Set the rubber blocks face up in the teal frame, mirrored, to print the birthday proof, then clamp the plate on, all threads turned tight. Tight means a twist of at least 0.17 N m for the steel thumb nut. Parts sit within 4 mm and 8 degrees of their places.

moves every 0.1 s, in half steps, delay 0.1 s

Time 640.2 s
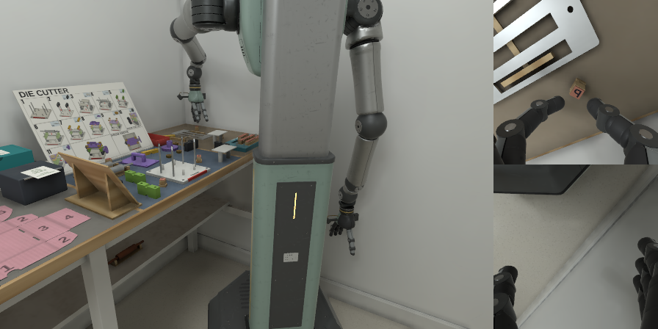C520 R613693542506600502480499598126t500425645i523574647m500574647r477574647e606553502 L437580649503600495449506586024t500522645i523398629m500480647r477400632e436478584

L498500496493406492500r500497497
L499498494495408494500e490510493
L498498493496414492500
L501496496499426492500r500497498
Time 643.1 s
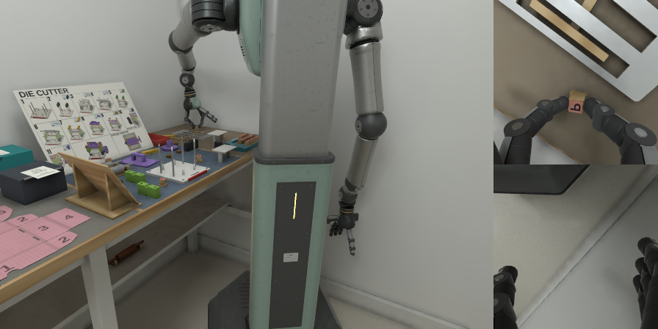C520 R613693542506600502480499598126t500425645i523574647m500574647r477574647e606553502 L436588649517599500401517499014t500517646i523398629m500486648r477397629e435489581

L501482498t500494498i500506505m500508497r500506505
L500472497i500506505m500507498r500506505
L501466496i500506505r500506505
L501462496i500507505r500506504
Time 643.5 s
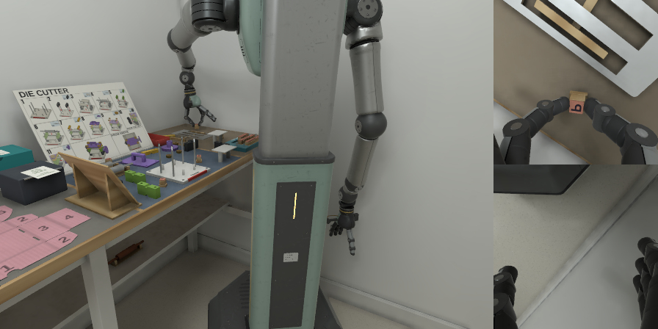C520 R613693542506600502480499598126t500425645i523574647m500574647r477574647e606553502 L436585649517599500401517499013t500517645i523404634m500486646r477403634e433487581

L501462498i500505503r500502501
L501470498i500502501
L501480496i500502501m500508497r500502501
Li500503502r500505503
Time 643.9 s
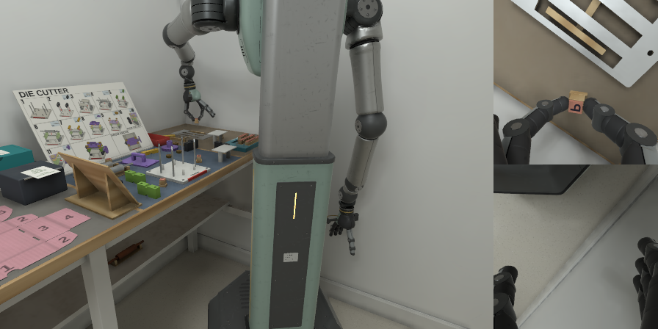C520 R613693542506600502480499598126t500425645i523574647m500574647r477574647e606553502 L436578649517599500401517499013t500517645i523410639m500486647r477408637e429483580

hold
L502498497
hold
B499499500
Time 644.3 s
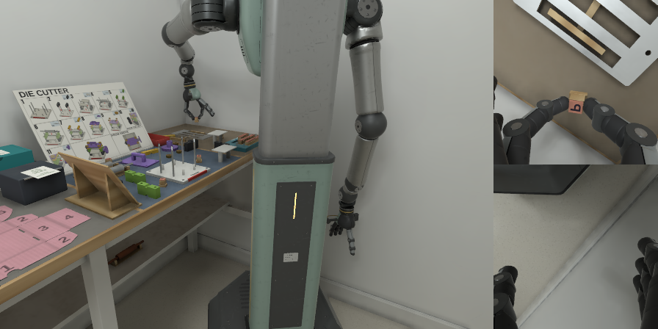C520 R613693542506600502480499598126t500425645i523574647m500574647r477574647e606553502 L436577649517599500401517499013t500517645i523413641m500486647r477412640e429482579

B493494500
B483484501
B472473502
B463465502
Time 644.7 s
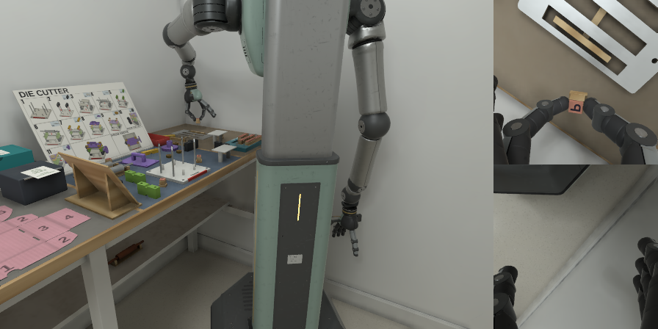C520 R617692538506600502480499598126t500425645i523574647m500574647r477574647e609553499 L440578646518598499402518499013t500517645i523413641m500486647r477412640e432482576

B460463501
R501500498 B462465501
B470472501
B481482501
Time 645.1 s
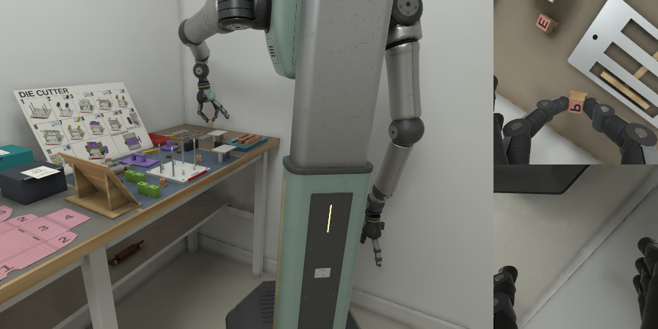C520 R635693523505600503479499598126t500425645i523574647m500574647r477574647e626553485 L458576629517599500401517499013t500517645i523413641m500486647r477412640e448482561

hold
hold
hold
hold
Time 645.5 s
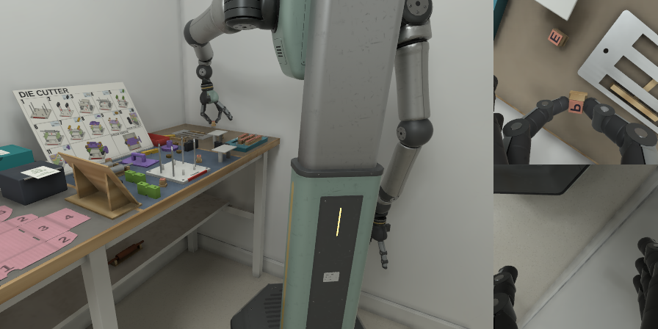C520 R637693521506600502479499598126t500425645i523574647m500574647r477574647e631553481 L460577627517599500401517498013t500517645i523413641m500486647r477412640e454483557

hold
hold
hold
hold
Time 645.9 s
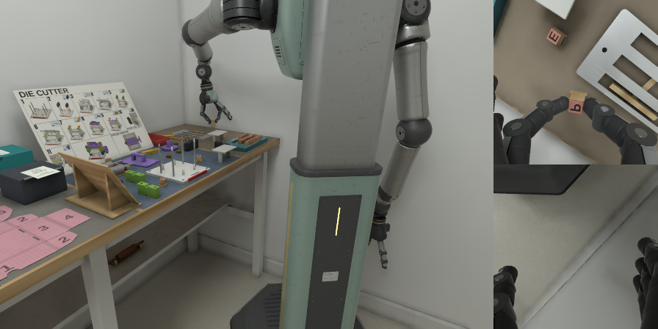C520 R638693521506600502479499598126t500425645i523574647m500574647r477574647e631553481 L461576627517599500401517498013t500517645i523413641m500486647r477412640e453482557

hold
hold
L501494496
L501490496
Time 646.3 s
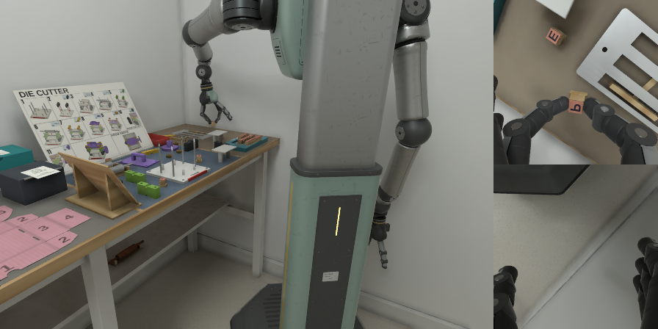C520 R638693521506600502479499598126t500425645i523574647m500574647r477574647e631553481 L460577627517599500401517498013t500517645i523413641m500486647r477412640e454482557

L504488495
L508488489500504500500
L521490471500510500500e468484479
L535494452500516500500
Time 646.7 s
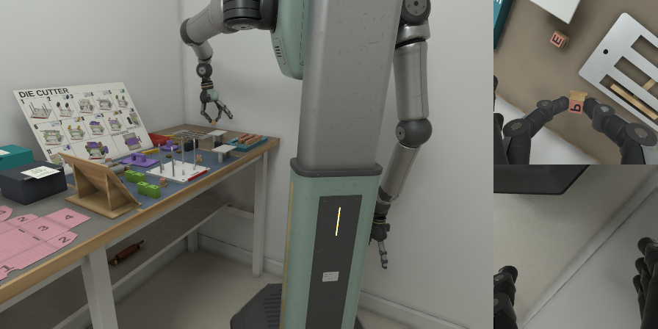C520 R638693521506600502479499598126t500425645i523574647m500574647r477574647e631553481 L462575625517599500401517500013t500517645i523413641m500486647r477412640e452481556

L549496432500524500500e449486461
L561496420501530498500e453484466
L566496412501532498500e459488465
L569496412501532498500e468496472
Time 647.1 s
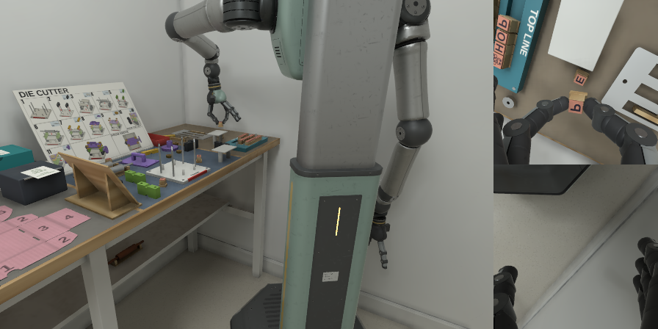C520 R638692521506600502479499598126t500425645i523574647m500574647r477574647e631553481 L473574610517599497403517519013t500517645i523413641m500486647r477412640e440478548

L569498412500530500500e478502479
L567498415498530499500e486502485
L558500424498528499500
L546502440500522500500
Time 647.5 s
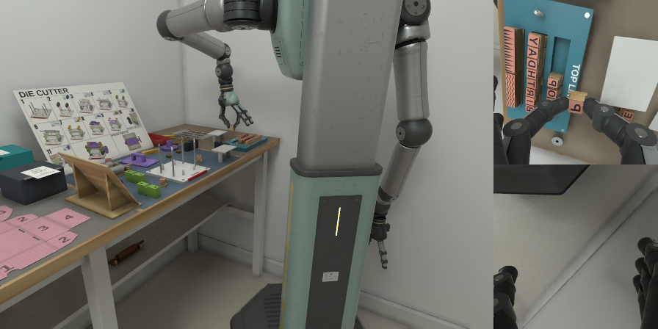C520 R638693521506600502479499598126t500425645i523574647m500574647r477574647e631553481 L487574592516599493410517540013t500517645i523413641m500486647r477412640e434477543

L531510461500514500500
L515518479498508499500
L507518490
L502512497
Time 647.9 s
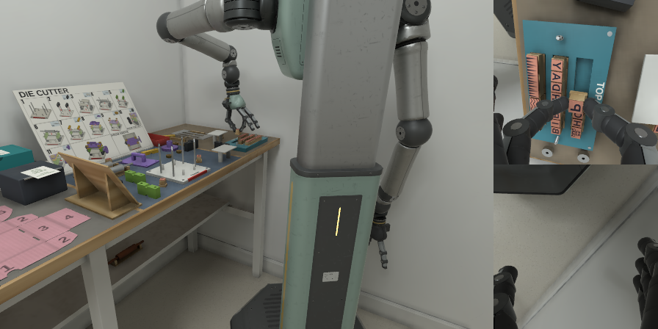C520 R638693521506600502479499598126t500425645i523574647m500574647r477574647e631553481 L493578584515599491414517549013t500517645i523413641m500486647r477412640e434479542

L501506498
hold
hold
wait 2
L500498500
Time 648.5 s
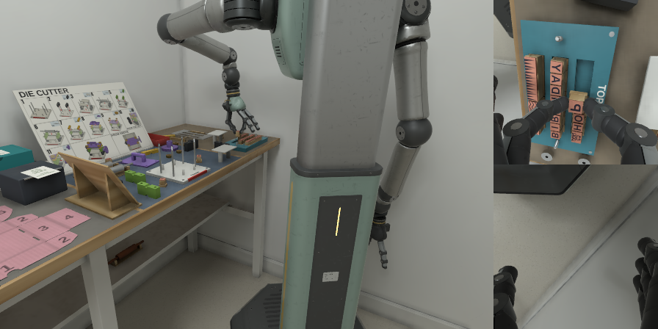C520 R638693521506600502479499598126t500425645i523574647m500574647r477574647e631553481 L493579584515598491414517549013t500517645i523413641m500486647r477412640e435480542

hold
L500500500
hold
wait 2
L500508497
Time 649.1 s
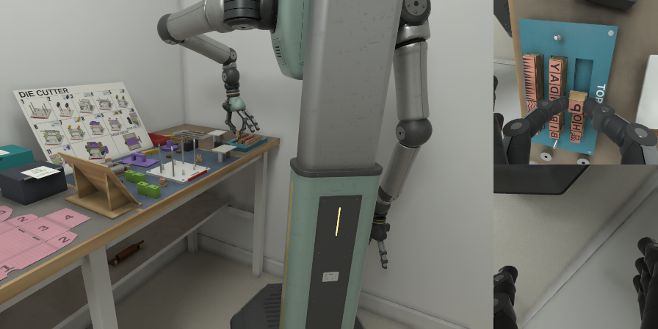C520 R638693521506600502479499598126t500425645i523574647m500574647r477574647e631553481 L493579585515598491414517549013t500517645i523413641m500486647r477412640e435480542

L498516496
L500518497
L502512501
L502508501
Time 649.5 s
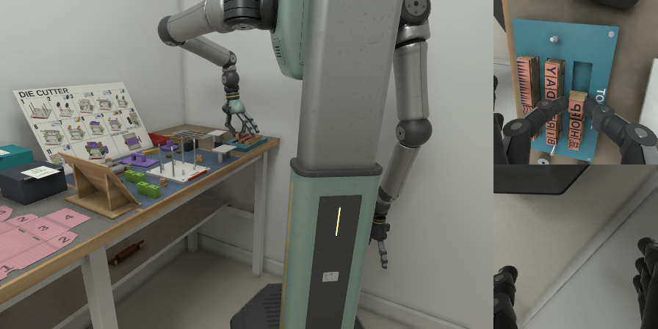C520 R638693521506600502479499598126t500425645i523574647m500574647r477574647e631553481 L493582585515598491414517549013t500517645i523413641m500486647r477412640e435482542

L501506498
L501506498
L501504498
L502504501
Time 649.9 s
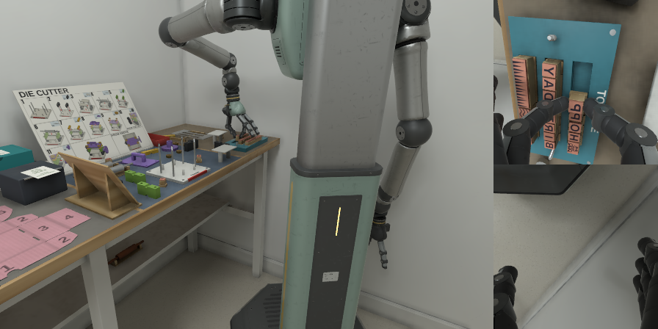C520 R638693521506600502479499598126t500425645i523574647m500574647r477574647e631553481 L493584585515598491414517549013t500517645i523413641m500486647r477412640e436483543

L503504502
L503504502
L503504502
hold
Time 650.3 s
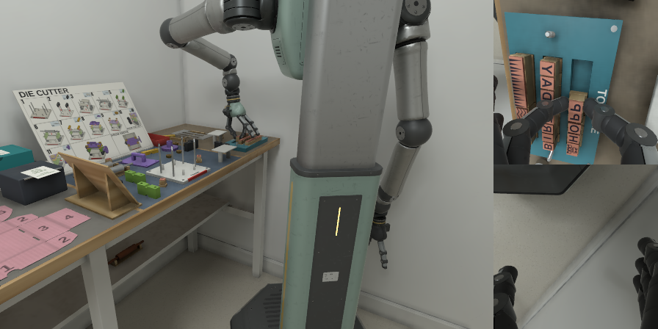C520 R638693521506600502479499598126t500425645i523574647m500574647r477574647e631553481 L493585586515598491414517549013t500517645i523413641m500486647r477412640e436483543

hold
hold
Lt500497499m500504499
Lt500501500m500501500
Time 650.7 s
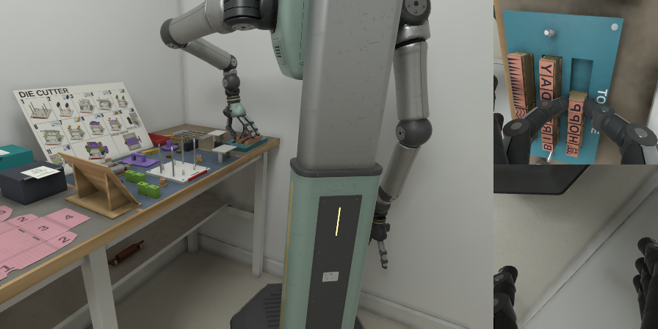C520 R638693521506600502479499598126t500425645i523574647m500574647r477574647e631553481 L493586586515598491414517549013t500517645i523413641m500486647r477412640e437484544

L500498500m500499500
Lt500501500
Lt500501500m500499500
Lt500501500m500499500
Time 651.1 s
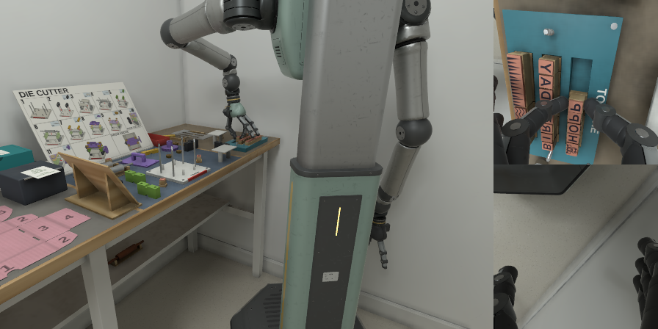C520 R638693521506600502479499598126t500425645i523574647m500574647r477574647e631553481 L493586586515598491414517549016t500518645i523413641m500485647r477412640e437484544

Lt500503500m500497500
hold
Lt500501500i500494496r500494496
Li500489492r500490493
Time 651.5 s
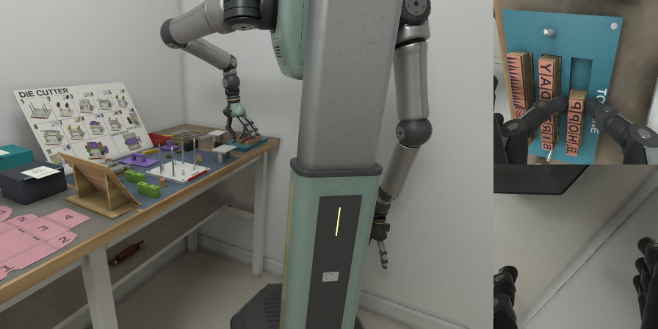C520 R638693521506600502479499598126t500425645i523574647m500574647r477574647e631553481 L493586586515598491414517549019t500520645i523413641m500483647r477412640e437484544

L500496497i500489492r500489493
L498492496
L492480484501502498500t500502500i500495496m500498500r500496497
L477466464500502497500i500496497r500497497
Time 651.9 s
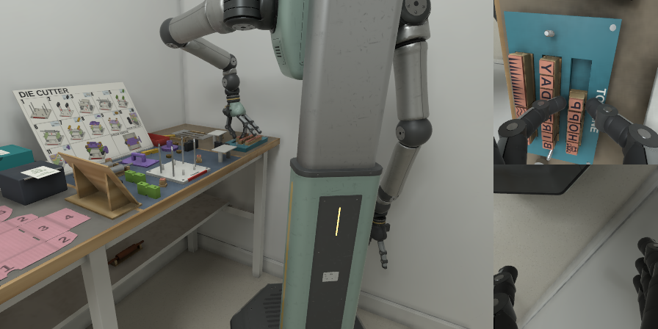C520 R638693521506600502479499598126t500425645i523574647m500574647r477574647e631553481 L493585586515598491415517549021t500520645i523403633m500482647r477401633e436483543

L461456442499500494500i500496497r500497497
L448456425498500493500
L441460415498500493500r500498498e439474411
L441462415498498493500i500499499e443472404
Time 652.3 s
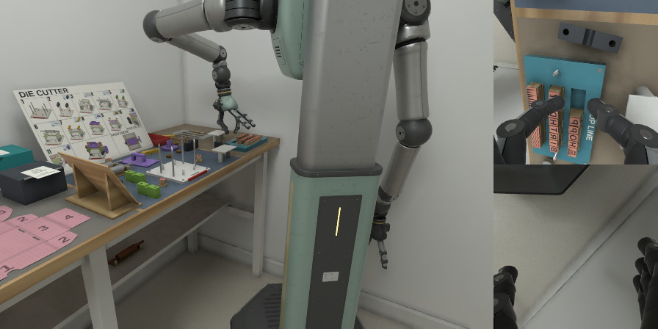C520 R638693521506600502479499598126t500425645i523574647m500574647r477574647e631553481 L484576572519598491416521549024t500522645i523398630m500480647r477399630e426479532

L442466416496498495500
L444468414495498496500
L444468417497496498500
L442468416498496499500
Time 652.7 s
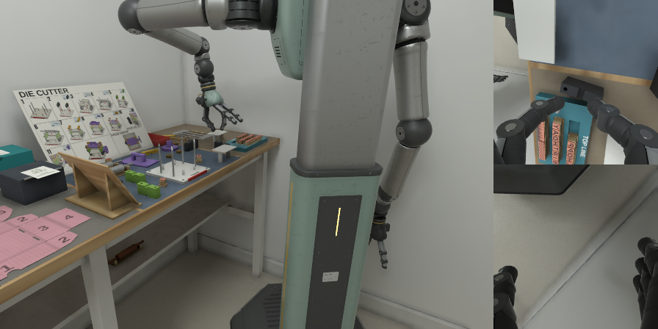C520 R637693521506600502479499598126t500425645i523574647m500574647r477574647e631553481 L471569554523597489416525547024t500522645i523397629m500480647r477398629e415474510

L444470414497496498500
L445472413496494499500
L446474414496492499500
L448476415497490498500
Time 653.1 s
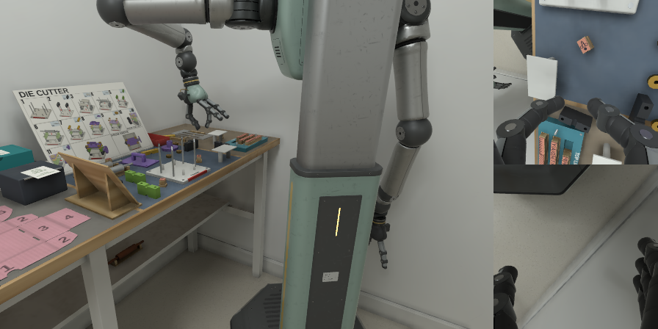C520 R637692521506600502479499598126t500425645i523574647m500574647r477574647e631553481 L458563536525596489414527543024t500522645i523397629m500480647r477398629e411471485

L450478416498490499500
L453480419497490500500e519478400
L458482422497490500500e525462414
L459484423498490499500e531448421
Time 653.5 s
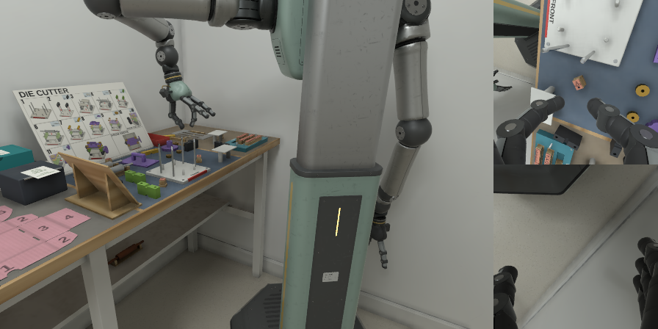C520 R637692521506600502479499598126t500425645i523574647m500574647r477574647e631553481 L447558518527596490411529536024t500522645i523397629m500480647r477398629e413468461

L461486422498490499500e535434429
L463488421498488499500e538424441
L464492417500488500500e544426446
L465496412500488503500e549442439
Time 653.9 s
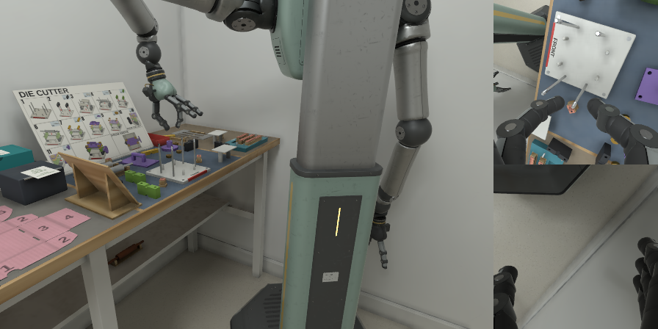C520 R637692521506600502479499598126t500425645i523574647m500574647r477574647e631553481 L438556501529595491409530528024t500522645i523397629m500480647r477398629e421454445

L470502409500486503500e552458439
L480510411502488501500e551472440
L490524411502488504500e549482447
L500542416501486506500e541492458
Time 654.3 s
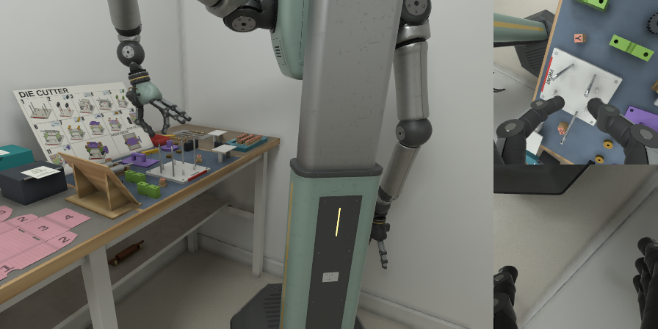C520 R637692521506600502479499598126t500425645i523574647m500574647r477574647e631553481 L432558482528596495406528520024t500522645i523397629m500480647r477398629e432444432

L511560431501488506500e525508469
L523580448501488506500e509528481
L529586467500490503500e493540492
L526582484499492502500e482546501
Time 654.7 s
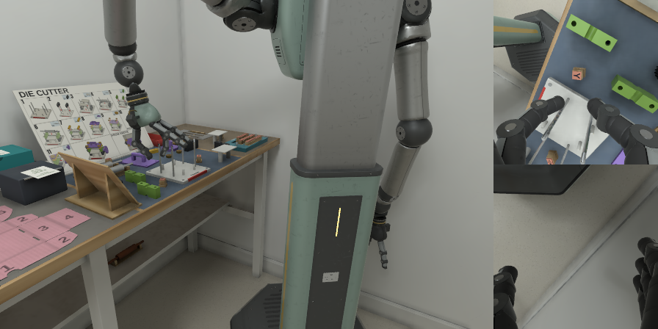C520 R638692521506600502479499598126t500425645i523574647m500574647r477574647e631553481 L434570469525597498404525512024t500522645i523397629m500480647r477398629e437446425

L519562494
L511536498
L504512501
hold
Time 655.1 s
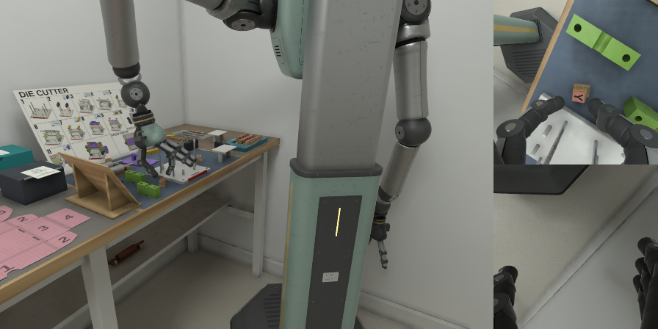C520 R637692521506600502479499598126t500425645i523574647m500574647r477574647e631552482 L437585466524597498403524508024t500522645i523397629m500480647r477398629e434453426

hold
hold
hold
L502500501
L503500502
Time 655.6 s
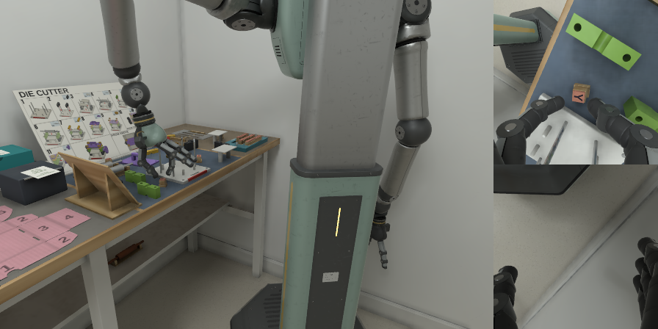C520 R637692521506600502479499598126t500425645i523574647m500574647r477574647e631552482 L437585466524597498403524508024t500522645i523397629m500480647r477398629e434454426

L503498502
hold
hold
hold
L501504498
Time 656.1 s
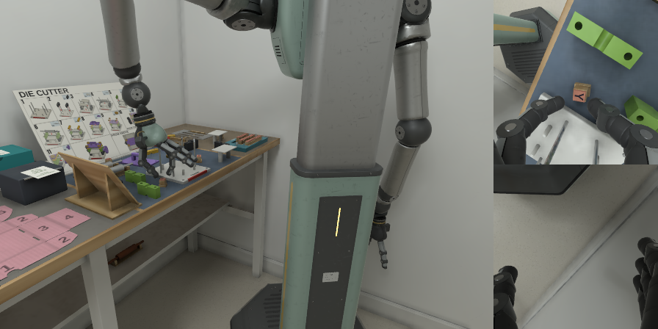C520 R637692521506600502479499598126t500425645i523574647m500574647r477574647e631552482 L438585467524597498403524508024t500522645i523397629m500480647r477398629e433454426

L502512497
L501516498500502500500
L502518501
L502516501
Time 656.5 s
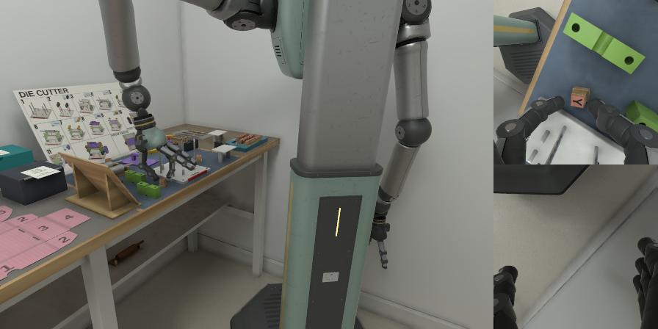C520 R637692521506600502479499598126t500425645i523574647m500574647r477574647e631552482 L438587466524597498403524509024t500522645i523397629m500480647r477398629e432455427

L502510501t500498500m500503500
L503504500t500494500m500506500
L503502500
Lt500494500m500506500
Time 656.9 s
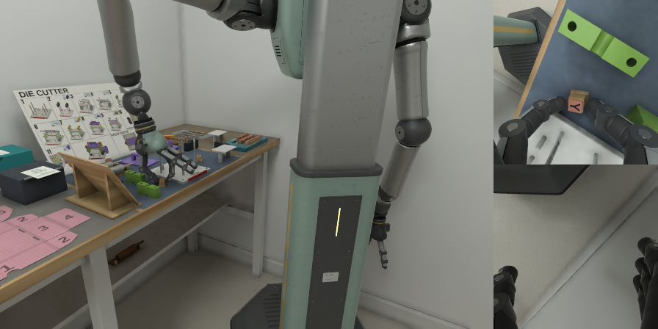C520 R637692521506600502479499598126t500425645i523574647m500574647r477574647e631552482 L438590466524597498403524509019t500520645i523397629m500483647r477398629e431457428

Lt500494500m500506500
Lt500498499i500501501m500505498
Lt500496498i500505504m500509496r500503503
L502492501i500506505r500505504
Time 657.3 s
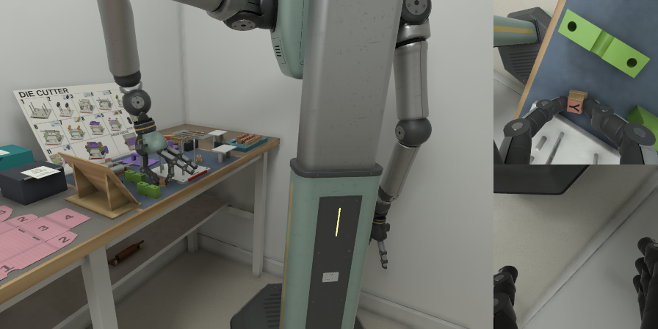C520 R637692521506600502479499598126t500425645i523574647m500574647r477574647e631552482 L438590466524597498403524509014t500516646i523397629m500485648r477398629e431457428

L500482500t500493498i500506505m500510497r500506505
L496456502i500506505m500508497r500506505e518474486
L492426507500502497500i500506505r500506505e526460482
L488400513496502495500i500506504m500509497r500507505e525450489
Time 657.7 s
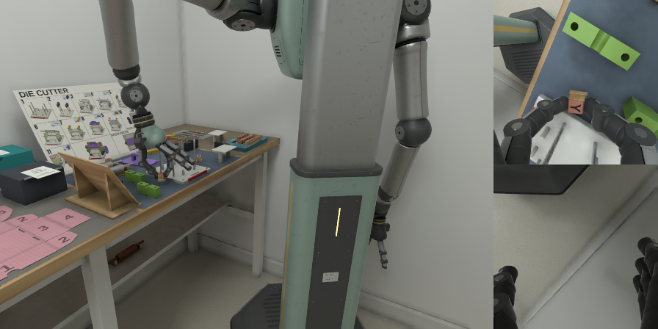C520 R637692521506600502479499598126t500425645i523574647m500574647r477574647e631553482 L437583467524597498404525509013t500517645i523404635m500486647r477404634e433454427

L485390524496502495500i500503502r500507504e521448498
L485396541496502495500e510458507
L488414553i500502501r500504502e497474515
L495438565497502498500e478492526
